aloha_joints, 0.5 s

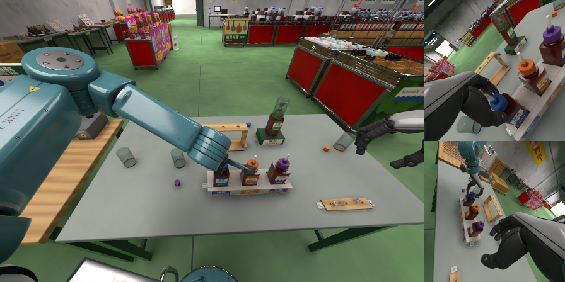R joints 126 79 -100 112 115 -69 -22, 437 -312 1092, 0 0 -100, 57 82 0, 44, tips 14 17 124, 24 76 125, 6 76 126. L joints 111 21 -111 124 54 -81 112, 444 46 941, 0 -1 -100, -100 -3 0, 41, tips 15 -19 124, 24 -75 126, 6 -75 125. Torso joints 281. Base. Head 12 45. Camera 158 16 1339, 70 15 -70, 21 -98 0
[1.933, 0.362, -1.940, 2.160, 0.943, -1.411, 1.957, 0.43, 0.015, -0.019, 0.124, 0.024, -0.075, 0.126, 0.006, -0.075, 0.125, 2.194, 1.381, -1.738, 1.953, 2.004, -1.211, -0.384, 0.46, 0.014, 0.017, 0.124, 0.024, 0.076, 0.125, 0.006, 0.076, 0.126, 0.281, 0.000, 0.000, 0.000, 0.210, 0.779]

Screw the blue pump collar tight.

[1.932, 0.352, -1.939, 2.159, 0.945, -1.434, 1.985, 0.31, 0.015, -0.025, 0.124, 0.023, -0.069, 0.126, 0.006, -0.070, 0.125, 2.195, 1.381, -1.738, 1.954, 2.004, -1.211, -0.384, 0.46, 0.015, 0.017, 0.124, 0.025, 0.076, 0.125, 0.006, 0.076, 0.126, 0.282, 0.000, 0.000, 0.000, 0.210, 0.778]
